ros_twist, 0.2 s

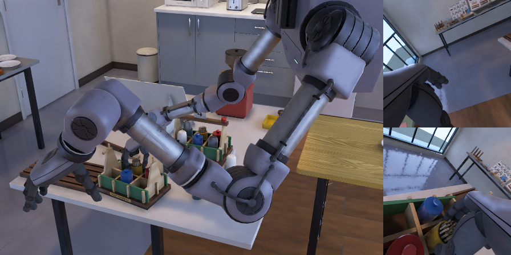R 547 -405 98, 1 0 -100, 99 14 1, 37, tips 15 20 124, 23 72 125, 5 72 126, -12 42 56, -28 40 51. L 573 328 478, -9 -16 -98, -98 16 7, 96, tips 15 12 123, 26 -105 124, 5 -106 125, -16 -106 122, -40 -102 103. Base. Camera 327 1019 966, 0 -90 -44, -100 0 -1

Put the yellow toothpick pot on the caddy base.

right_twist: {linear: {x: 0.003, y: -0.001, z: -0.042}, angular: {x: 0.00, y: 0.00, z: 0.00}}
right_gripper: {position: 0.022}
right_thumb: {thumb_x: 0.000, thumb_y: 0.000, thumb_z: 0.000}
right_index: {index_x: 0.000, index_y: 0.000, index_z: 0.000}
right_middle: {middle_x: 0.000, middle_y: 0.000, middle_z: 0.000}
right_ring: {ring_x: 0.000, ring_y: 0.000, ring_z: 0.000}
right_little: {little_x: 0.000, little_y: 0.000, little_z: 0.000}
left_twist: {linear: {x: 0.000, y: 0.000, z: 0.000}, angular: {x: 0.00, y: 0.00, z: 0.00}}
left_gripper: {position: 0.096}
left_thumb: {thumb_x: 0.000, thumb_y: 0.000, thumb_z: 0.000}
left_index: {index_x: 0.000, index_y: 0.000, index_z: 0.000}
left_middle: {middle_x: 0.000, middle_y: 0.000, middle_z: 0.000}
left_ring: {ring_x: 0.000, ring_y: 0.000, ring_z: 0.000}
left_little: {little_x: 0.000, little_y: 0.000, little_z: 0.000}
cmd_vel: {linear: {x: 0.000, y: 0.000}, angular: {z: 0.00}}
